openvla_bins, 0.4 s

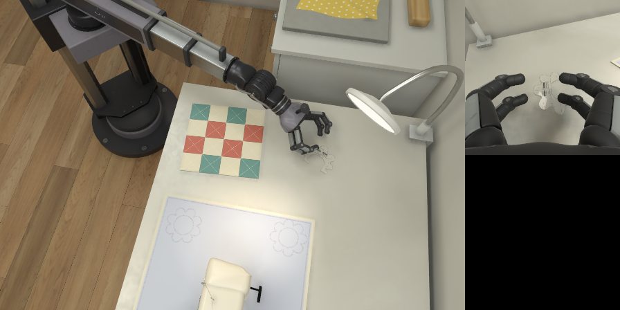R 262 -38 1131, 74 65 18, -58 74 -34, 48, tips 18 -32 131, 18 32 132, -18 32 132, -18 -32 132. Camera 1060, -1 -42 -91

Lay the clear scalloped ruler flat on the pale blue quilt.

143 139 129 132 123 130 98 128 128 128 128 128 128 128 128 128 128 128 128
